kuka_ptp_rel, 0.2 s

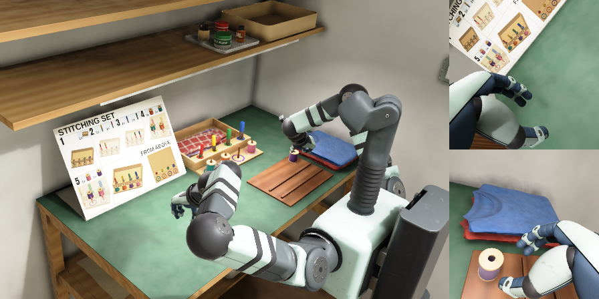R joints 145 13 13 108 68 -15 96, 484 -403 83, 44 -22 -87, -46 -89 -1, 43, tips 13 12 105, 20 67 105, 5 67 105, -9 34 56. L joints 154 54 54 130 70 -3 -18, 438 241 130, 0 0 -100, -100 -1 0, 40, tips 12 -14 104, 20 -66 105, 6 -66 105, -8 -34 56. Torso joints 564. Base. Camera -282 959 976, 55 -66 -51, -74 -67 7

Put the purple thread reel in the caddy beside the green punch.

R: PTP_REL {A1 -0.17, A2 -0.04, A3 -0.01, A4 -0.20, A5 -0.04, A6 0.00, A7 -0.03}
R: GRIP(43.0)
L: GRIP(39.7)
